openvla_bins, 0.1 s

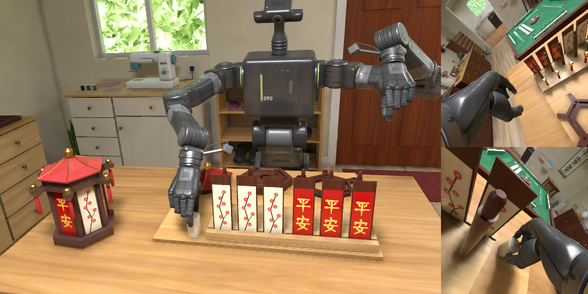R -75 191 952, 4 95 31, -20 31 -93, 20, tips 15 22 125, 16 71 126, 6 44 74, -10 40 66, -21 39 60. L 455 -89 964, 4 95 31, 20 -31 93, 18, tips 15 -24 124, 15 -70 126, 6 -43 74, -10 -40 66, -21 -39 59. Base. Camera 589, -6 -93 -37

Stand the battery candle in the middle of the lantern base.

128 128 128 128 128 128 12 128 131 127 128 126 127 128 128 127 128 128 127 128 128 127 128 128 128 128 128 128 48 128 128 128 128 128 128 128 128 128 128 128 128 128 128 128 128 128 128
